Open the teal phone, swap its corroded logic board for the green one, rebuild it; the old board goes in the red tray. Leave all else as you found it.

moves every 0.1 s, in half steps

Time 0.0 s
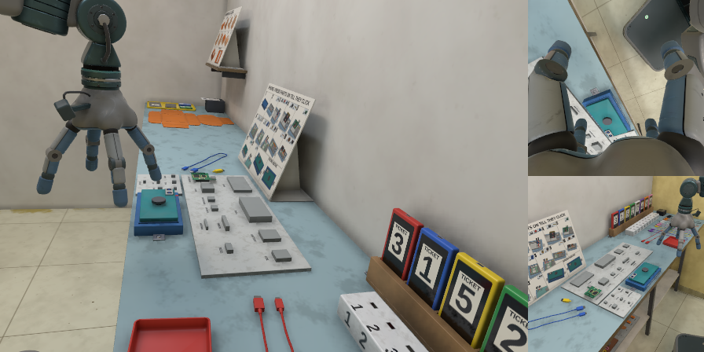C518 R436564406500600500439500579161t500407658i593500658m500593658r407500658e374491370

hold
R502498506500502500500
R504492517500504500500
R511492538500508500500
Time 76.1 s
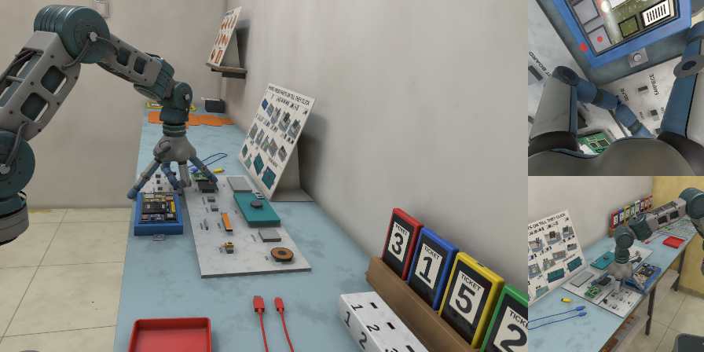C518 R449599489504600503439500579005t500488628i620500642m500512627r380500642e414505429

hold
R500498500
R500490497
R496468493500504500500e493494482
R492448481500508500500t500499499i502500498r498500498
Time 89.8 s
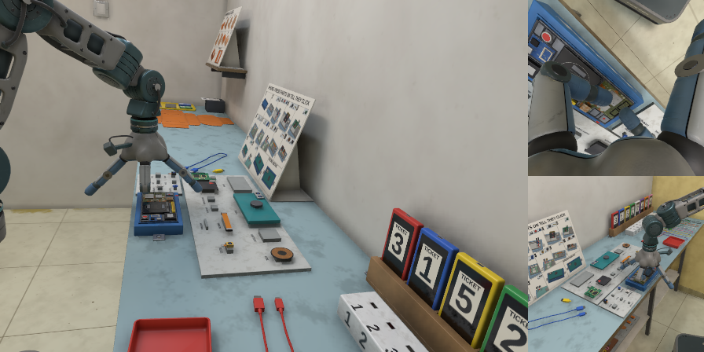C518 R438592458503600501471500596020t500480628i624500638m500519628r377500638e403494404

R500518500
R500514500
R501510502
R500506500
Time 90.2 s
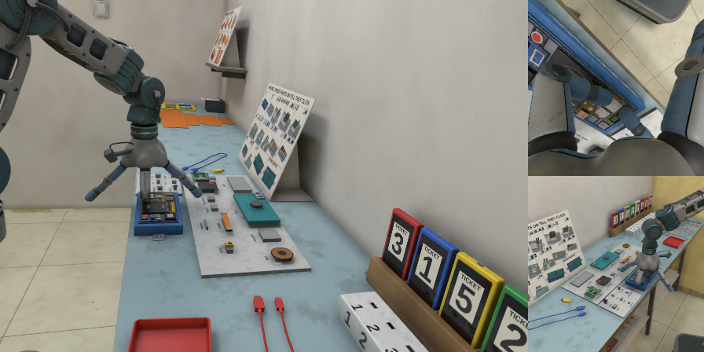C518 R438596459503600501471500596020t500480628i624500638m500519628r377500638e404495405

R500504500
hold
hold
Rt500505500m500495500r499500500
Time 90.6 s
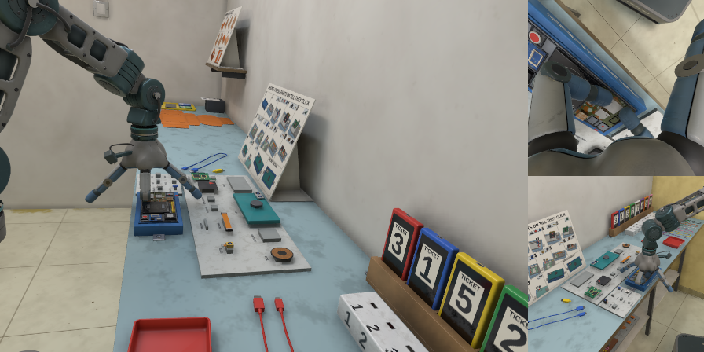C518 R438597459503600501471500596020t500480628i624500638m500519628r377500638e404495405

hold
Rt500505500m500495500
Rt500501499m500499499
Rt500502497i499500501m500497496r502500502
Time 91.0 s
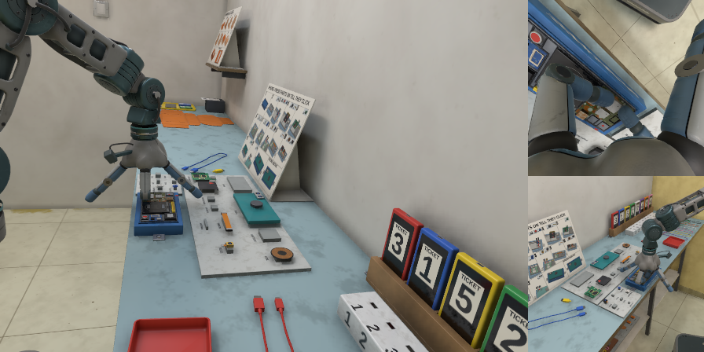C518 R438596459503600501471500596015t500483629i624500638m500517629r376500638e404495405

Ri496500503m500496495r504500504
R500502500t500503497i495500505m500495496r506500505
Rt500503498i494500505r506500505
Ri493500505
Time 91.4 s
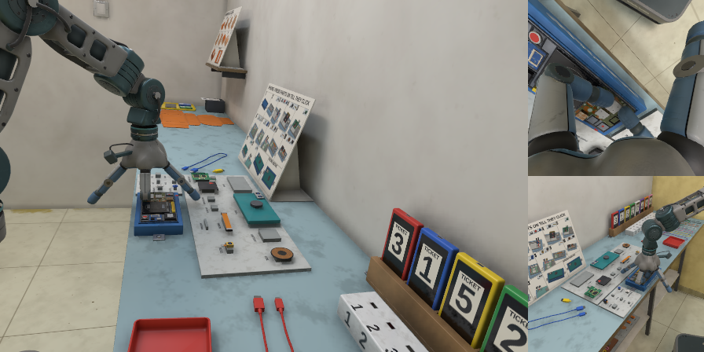C518 R438596459503600501471500596015t500483628i619500642m500517628r381500643e404495405

Rr506500505
Ri494500505r507500505
R500500500i493500505
hold
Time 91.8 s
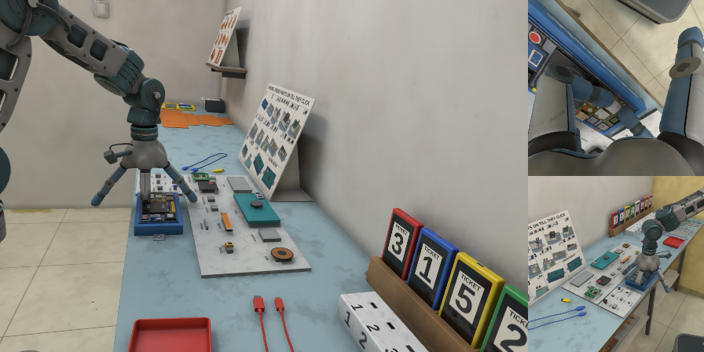C518 R438596459503600501471500596015t500483628i611500649m500517628r389500648e404495405

R500498500i497500502r504500503
Rt500504497i497500502m500494496r506500504
Ri496500502m500494495
R500498500
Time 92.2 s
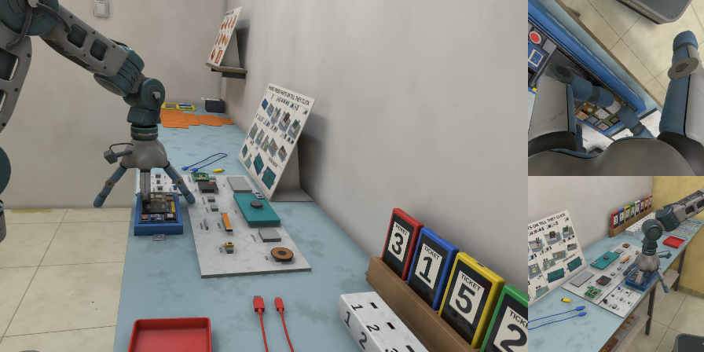C518 R438596459503600501471500596015t500483628i606500652m500517628r394500652e404495405

Ri496500502r503500502
R500496500i494500503r503500502
hold
R500496500i494500503r501500500
R500498500
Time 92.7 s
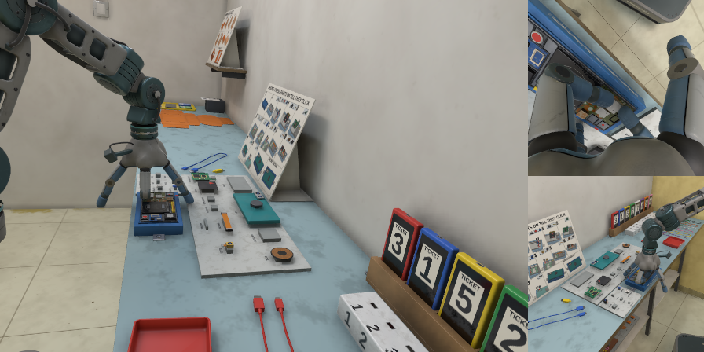C518 R438596459503600501471500596015t500483628i600500655m500517628r397500654e404495405

R500496500
R500492500r503500501
R500488500r504500502
R500484500r505500502
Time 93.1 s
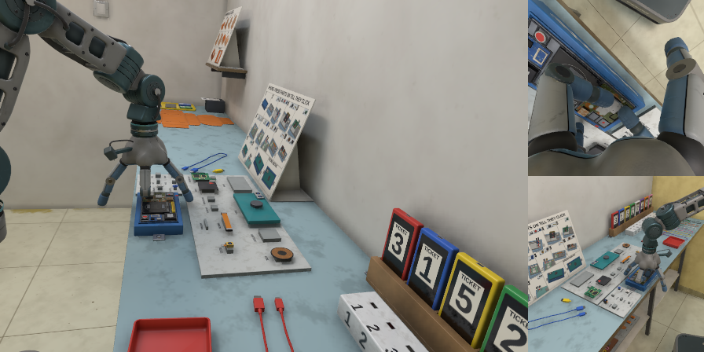C518 R438594459503600501471500596015t500483628i598500656m500517628r399500654e403494404

R502482499
R502488499
R500496500
hold
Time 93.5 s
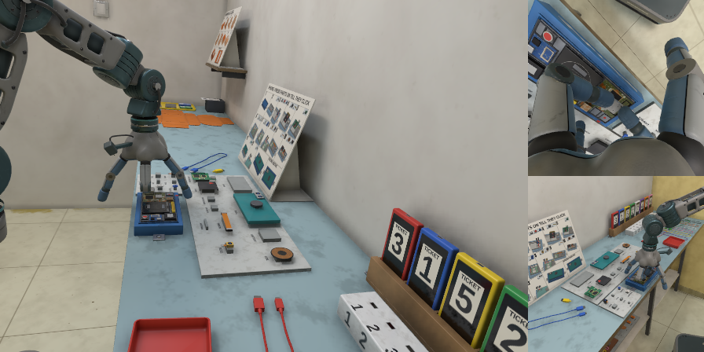C518 R438592459503600501471500596015t500483628i598500656m500517628r402500655e403494403

hold
R512494495
R528490490498500501500t500503498m500495497
R553492482t500502498i503500499m500496497r497500499
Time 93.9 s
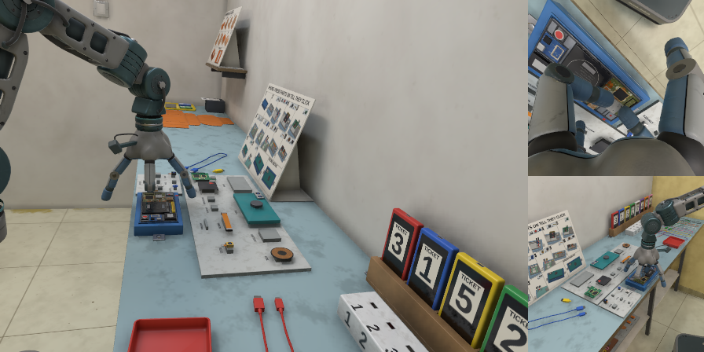C518 R442590457502600500471500596015t500483628i598500656m500517628r402500655e404494403

R576496473i506500497m500497497r494500497
R597500463500500503500i509500495m500497498r491500495
R610500460t500501499i510500494r490500494e552528501
R614500459i510500494r490500494
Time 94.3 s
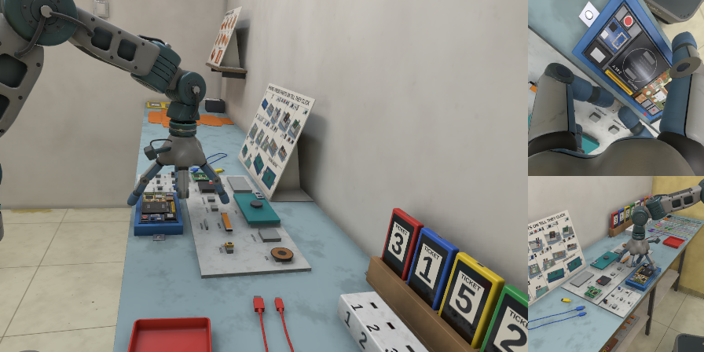C518 R464590450500600500471500596015t500483628i607500651m500517628r393500650e413498404

R616500458500502500500i509500494m500498498r491500495
R616500461i507500495r493500495
R616502461500500500500i506500496r494500496
R614500459i504500497r496500497
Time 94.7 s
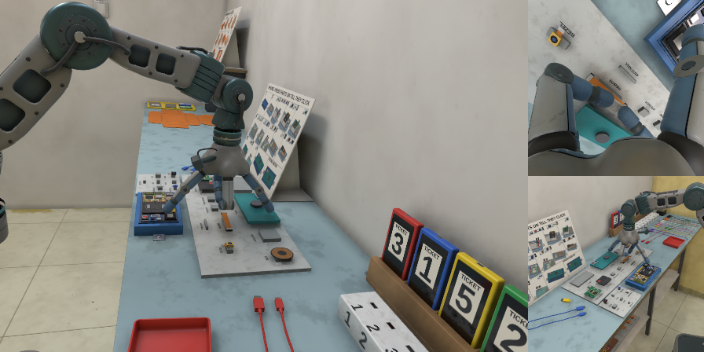C518 R488590441499600500471500596015t500483628i616500645m500517628r384500645e427505405

R614502459499500498500i503500498r497500497
R607508463497500500500i502500498r498500498
R594516469i504500497
R563526479r498500499
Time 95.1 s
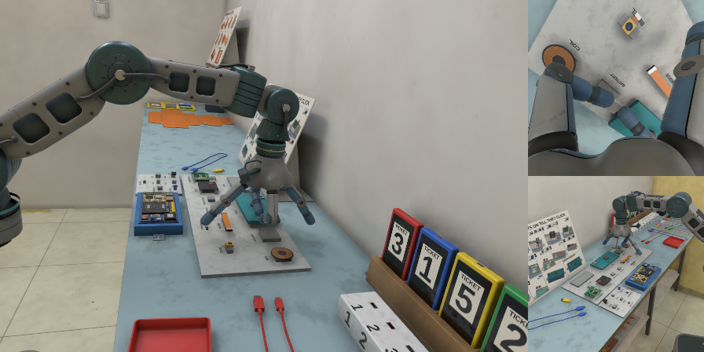C518 R510592433497600499471500596015t500483628i620500642m500517628r382500643e443517408

R532534492i501500499
R513530500i500500499
R504522502
R500514500i499500500r498500498
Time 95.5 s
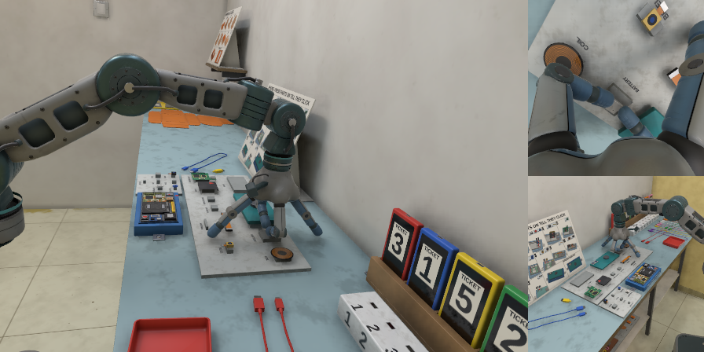C518 R512598433498600499471501596015t500483628i620500641m500517628r380500642e446521409

R498508501
R498506501i501500500
R498504501r501500501
R500502500
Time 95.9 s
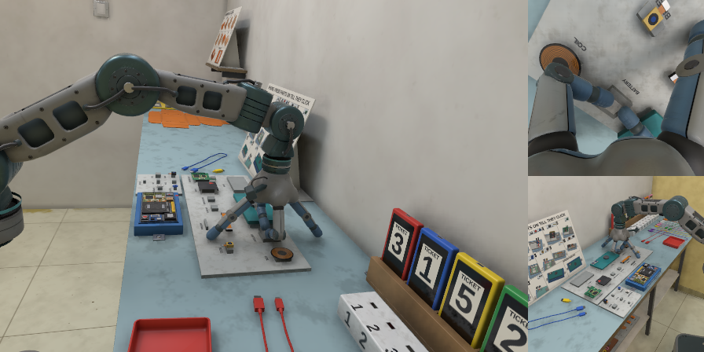C518 R512599433499600499471501596015t500483628i621500641m500517628r379500641e446522409

hold
Rr500500499
hold
R500502500501500502500t500501500r499500499
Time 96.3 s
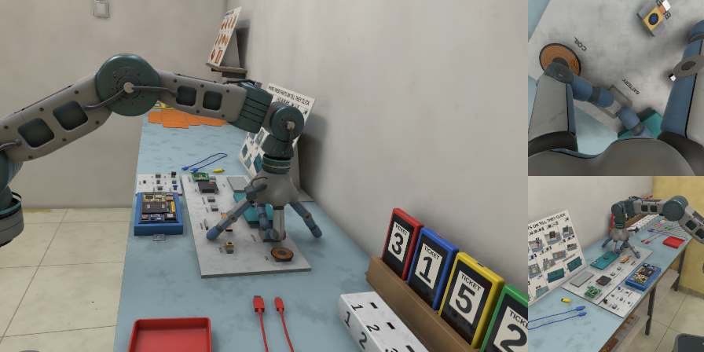C518 R512599433499600499471501596015t500483628i621500641m500517628r380500641e446522409

Rm500499500r501500501
Rt500499500m500501500r501500501
Rt500497500m500503500r502500502
Rr501500501
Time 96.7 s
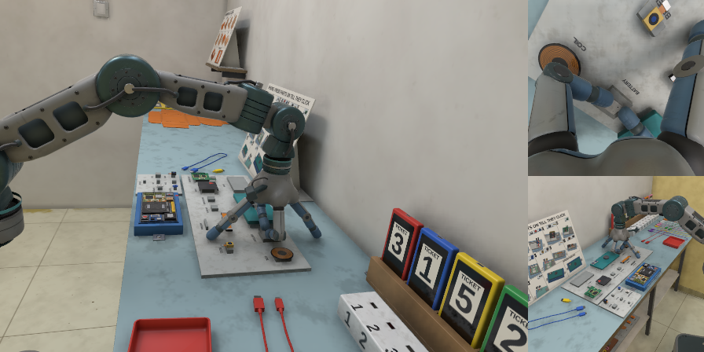C518 R512600433498600499471500596018t500482628i621500641m500518628r381500642e447522409

R500500500
R500498500r499500500
R500496500
R498488501i501500499r498500499
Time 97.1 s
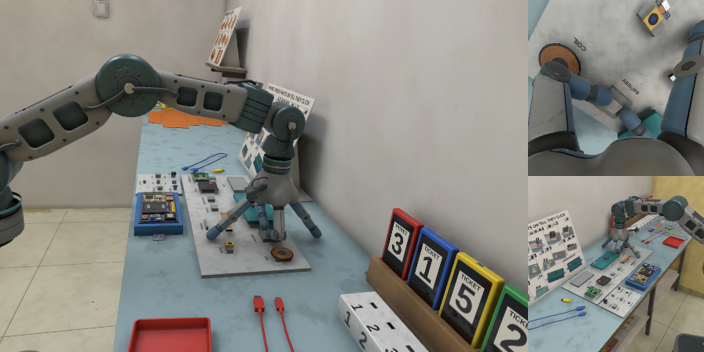C518 R512599433498600499471500596021t500480628i621500641m500520628r380500642e447522409

R493468504i502500498r497500498
R479450509t500501499i503500497m500499499r496500496e479476494
R444452526499500498500i501500499r497500498e452456493
R408468540t500503500i502500499m500496500r498500498
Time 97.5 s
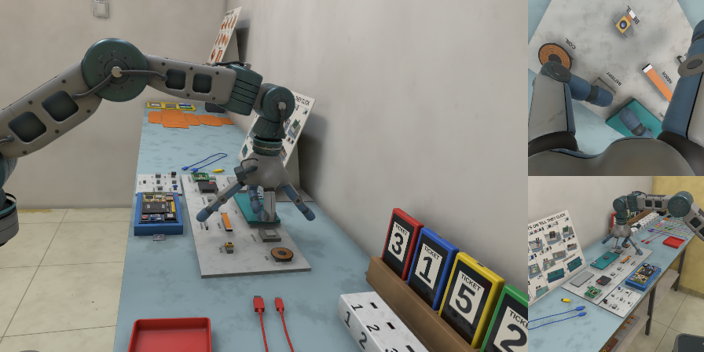C518 R504590436499600499471501596019t500481627i623500639m500519627r377500639e441516408

R388484549502500499500t500501500i499500501m500499500
R382494552502500499500r501500500
R380500553t500501500i499500500m500499500r500500499
R379500554500500500500t500501500i499500501r501500501
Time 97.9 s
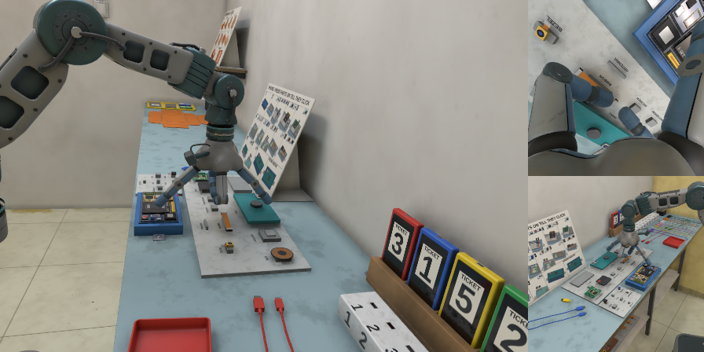C518 R482589446501600500471501596017t500482627i622500640m500518627r377500639e424504407

R380500553i501500499r499500500
R382500552503500500500i502500499r499500499
R390502550
R404502541500500500500
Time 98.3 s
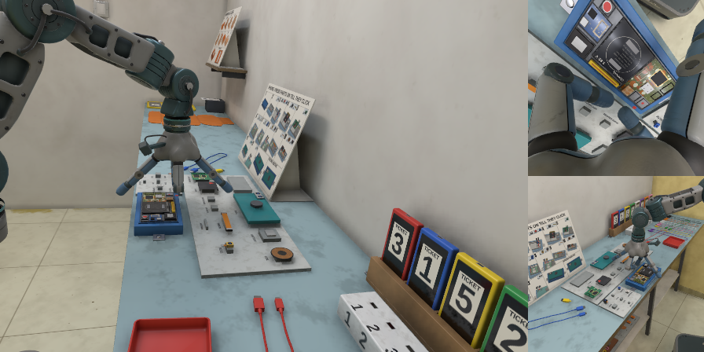C518 R457589456502600501472500596015t500483627i624500638m500517627r376500638e411497406

R432506531
R459508519
R482506510
hold
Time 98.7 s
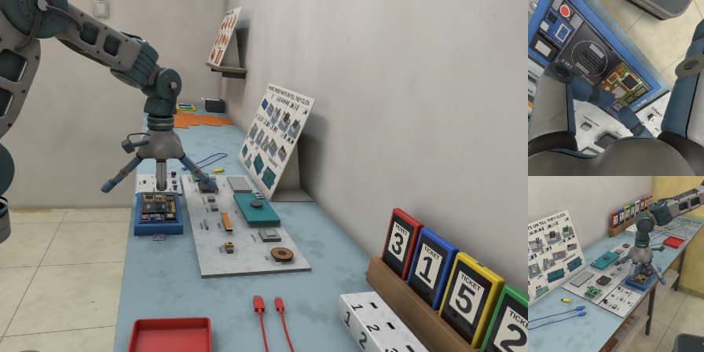C518 R447591461503600500472501596015t500483627i624500638m500517627r376500638e407495407

hold
hold
R500512500
R500522500
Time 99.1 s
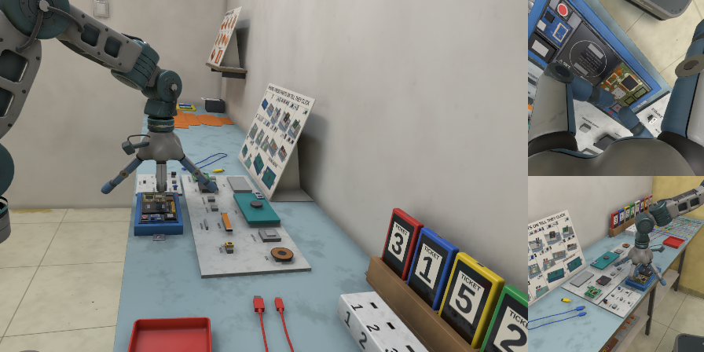C518 R447592461502600500472500596015t500483627i624500638m500517627r376500638e407496408

R500522500e503510500
R499518498
R500514497
R500510500
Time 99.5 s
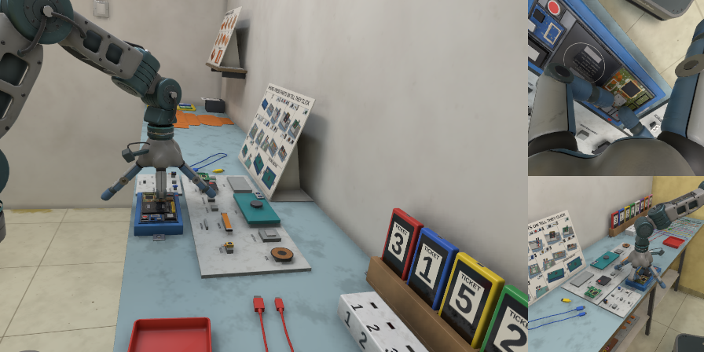C518 R447596461502600500472501596015t500483627i624500638m500517627r376500638e408497408

R500506500
R500504500
hold
hold
Rt500505500m500495500
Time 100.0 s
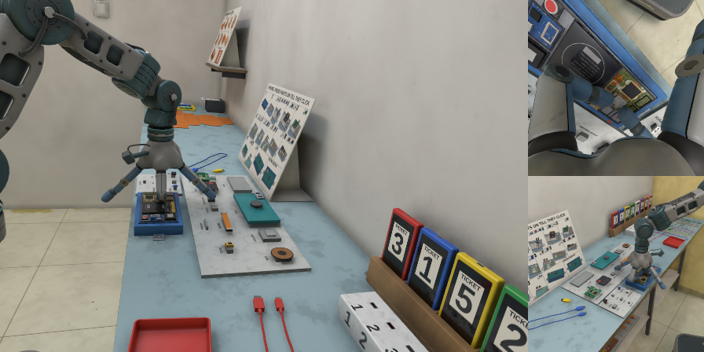C518 R447597461502600500472500596015t500483627i624500638m500517627r376500638e409498409

hold
Rt500505500m500495500
Rt500500499m500499499
Rt500502498i499500501m500497497r501500501
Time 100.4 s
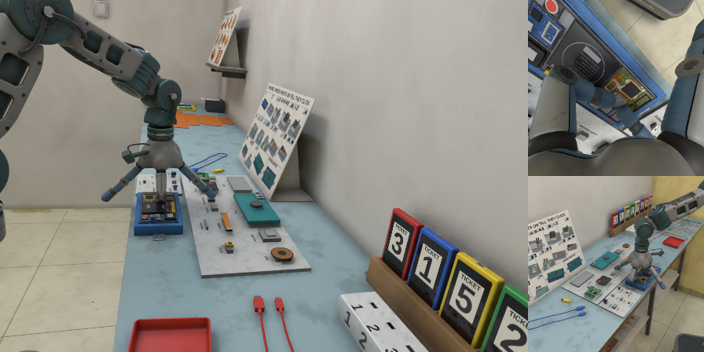C518 R447596461502600500472500596009t500486629i624500638m500515629r376500638e408498408

Rt500502497i496500503m500496496r504500503
Ri495500505r506500505
Ri494500505r506500505
Ri493500505r507500505
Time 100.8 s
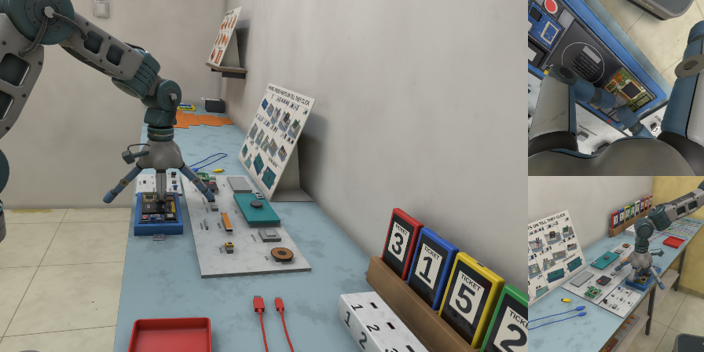C518 R447596461502600500472500596009t500486628i620500642m500515628r381500642e409498409

Rt500503497i493500505m500495496r507500505
Ri493500505r507500505
Ri493500505m500494495r507500505
Ri493500505r507500505
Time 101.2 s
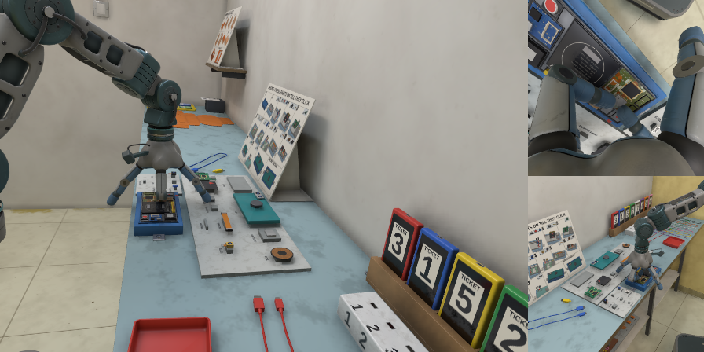C518 R447596461502600500472500596009t500486628i613500647m500515628r388500647e409498409

R500498500i493500505r507500504
Ri493500504r507500504
Rr508500504
Rt500504497r507500504
